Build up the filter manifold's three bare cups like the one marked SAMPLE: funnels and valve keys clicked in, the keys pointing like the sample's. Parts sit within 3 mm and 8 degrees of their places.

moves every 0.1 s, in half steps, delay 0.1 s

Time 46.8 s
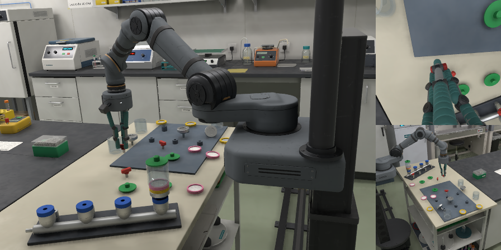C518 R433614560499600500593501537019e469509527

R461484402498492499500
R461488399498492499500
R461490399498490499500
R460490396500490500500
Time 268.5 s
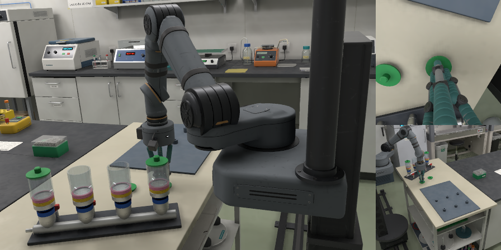C518 R471633520500600500580500560015e483508492

hold
hold
hold
R500490500
R498476499
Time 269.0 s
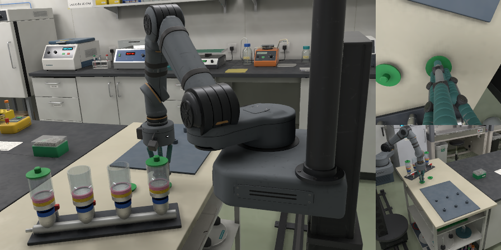C518 R471633520500600500580500560014e483508492

R492462491
R487454481
R485462481
R486476485
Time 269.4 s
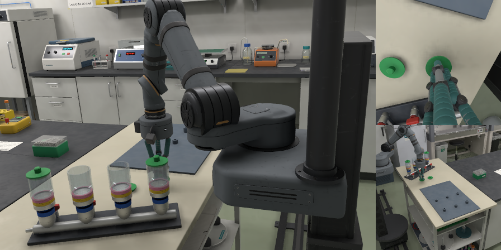C518 R470625518500600500580500560014e484502488

R494490492
hold
R500500500
hold
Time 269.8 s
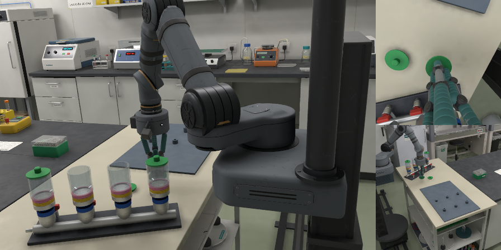C518 R468622516500600500580500560014e484500485

R500498500
R498486499
R495470493
R483450480
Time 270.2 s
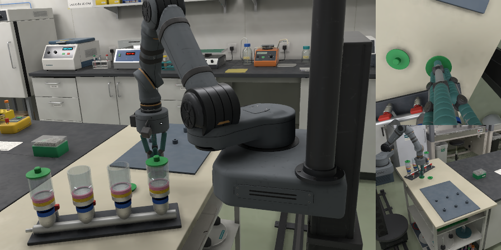C518 R468620516500600500580500560014e484500484

R469434462
R457428446
R448428435
R444432433
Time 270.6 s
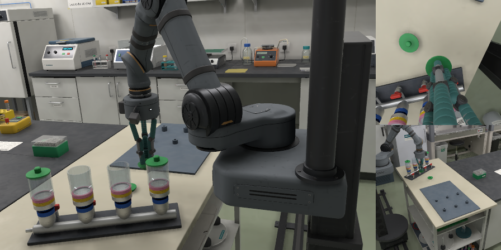C518 R461606507500600501580499560014e486492473

R443434432
R444436430
R443436429
R441436427
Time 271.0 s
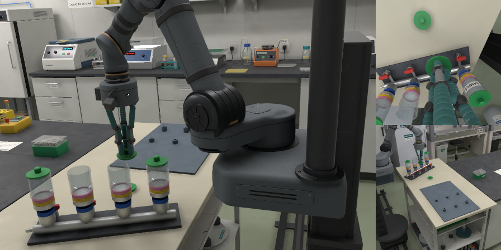C518 R448591492501600501580499560014e486487460

R440440429
R440444429
R440448429
R443460432499498502500
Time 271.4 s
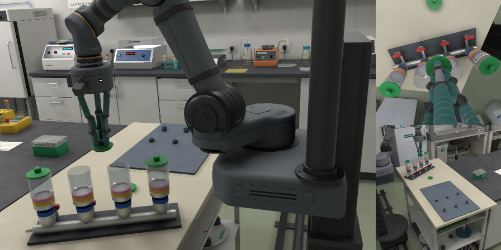C518 R436578477501600501580499559014e485486451

R449476437
R460504452
R471528467
R483540483
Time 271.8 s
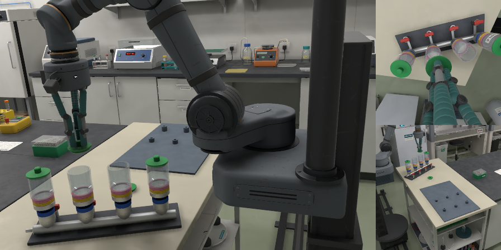C518 R426576465501600501580499560014e481487446

R494538492499500502500
R498528499
R500516500
R502508501
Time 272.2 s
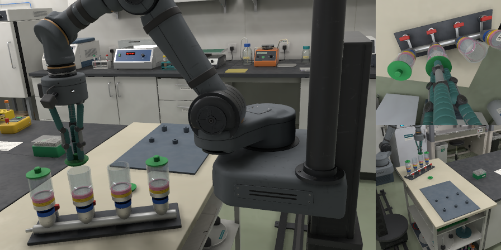C518 R424583464500600500580500560014e477490446

hold
hold
hold
R497506500
R499512502e495510496
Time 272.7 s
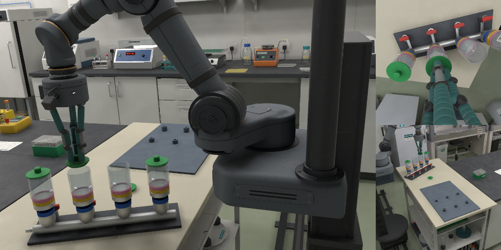C518 R425583464500600500580500560014e477490446

R499516502
R500518500
R500516500
R500514500
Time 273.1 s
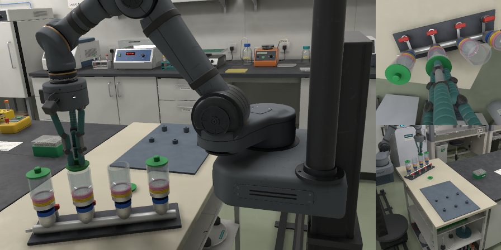C518 R424586464500600500580500560014e476491446

R501510498
R501508498
hold
hold
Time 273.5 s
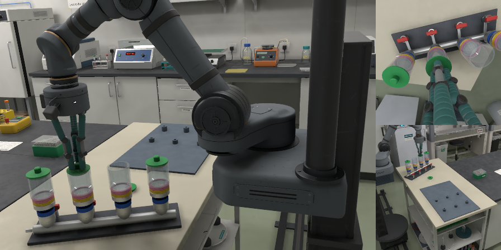C518 R424589464500600500580500560014e476492446

hold
hold
R500500503500500500514
hold
R499498502
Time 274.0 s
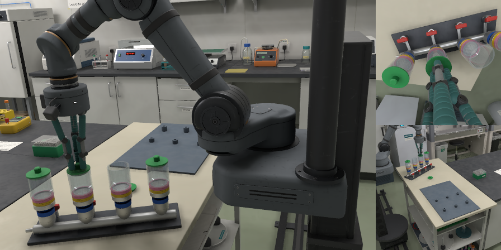C518 R424589464500600500580500560019e476492446

hold
hold
hold
R500486500
R502470501500500500527
